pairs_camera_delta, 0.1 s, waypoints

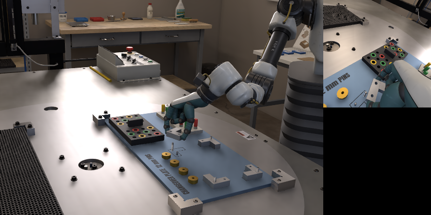R 42 75 1212, -25 97 6, -77 -24 59, 29, tips 15 16 124, 15 76 125, 6 45 62, -10 43 56, -22 42 51. Base. Camera 533, 4 -94 -33

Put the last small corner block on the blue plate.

position x=+2 y=+9 z=-19 rotation rx=-0.7 ry=+18.9 rz=+6.6 grip=-15 thumb thumb_x=+1 thumb_y=+17 thumb_z=-3 index index_x=+2 index_y=-18 index_z=-4 middle middle_x=+0 middle_y=+0 middle_z=+0 ring ring_x=+0 ring_y=-1 ring_z=+0 little little_x=+1 little_y=-1 little_z=+0 | base forward=+0 left=+0 turn_left=+0.0
